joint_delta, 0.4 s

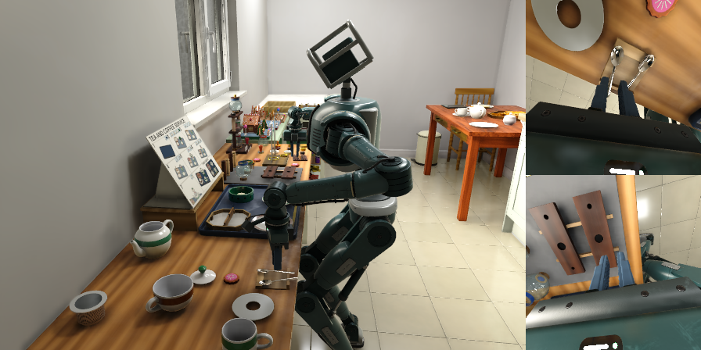R joints 109 113 -111 135 -97 93 -66, 238 -421 871, 0 0 -100, -100 1 0, 15. L joints 96 115 -110 119 -99 78 -160, 231 512 816, 0 0 -100, 26 -97 0, 18. Torso joints 331. Base. Camera 127 1466 1411, 14 -94 -33, -99 -14 -2

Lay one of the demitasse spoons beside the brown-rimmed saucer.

R500500500500500500501500 L480477450478481432503500
